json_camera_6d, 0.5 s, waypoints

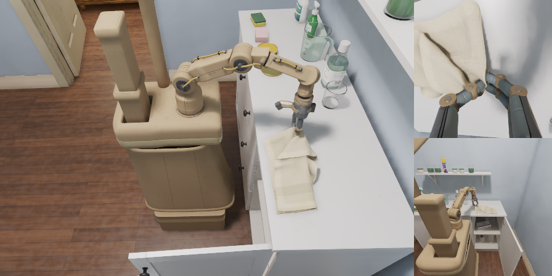R 330 -33 1046, 5 71 70, 13 -70 70, 0, tips 0 -4 118, 10 9 122, -10 9 123. Camera 1749, -4 -61 -79
{"arm": {"position": [0.330, -0.033, 1.046], "rotation": [-0.990, -0.052, 0.130, 0.129, -0.698, 0.705], "gripper": 0.000, "thumb": [0.000, -0.004, 0.118], "index": [0.010, 0.009, 0.122], "middle": [-0.010, 0.009, 0.123]}}

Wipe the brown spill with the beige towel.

{"arm": {"position": [0.338, -0.069, 1.101], "rotation": [-0.998, -0.014, 0.069, 0.064, -0.586, 0.808], "gripper": 0.000, "thumb": [0.000, 0.013, 0.107], "index": [0.010, -0.010, 0.112], "middle": [-0.010, -0.010, 0.113]}}
